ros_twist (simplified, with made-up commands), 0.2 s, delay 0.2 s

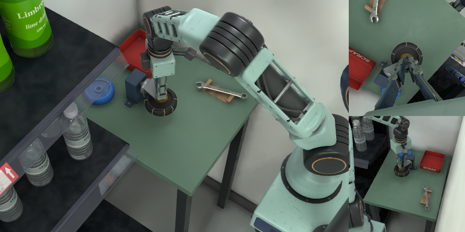R 512 -43 128, 0 -1 -100, -75 66 0, 11. Camera 5 673 1287, 30 -47 -83, -83 -56 2

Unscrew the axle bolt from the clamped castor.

twist: {linear: {x: -0.001, y: 0.001, z: 0.001}, angular: {x: 0.00, y: 0.02, z: 2.06}}
gripper: {position: 0.008}
